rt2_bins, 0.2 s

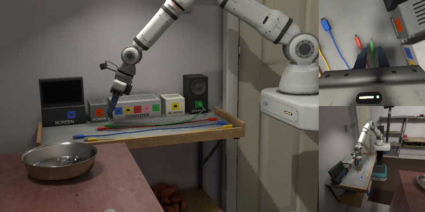R 721 -253 74, 38 -12 -92, -31 -95 0, 24. Base. Camera 921 1328 442, -23 -95 -22, -97 25 -3

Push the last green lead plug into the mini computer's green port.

0 131 128 111 128 129 130 198 128 128 128
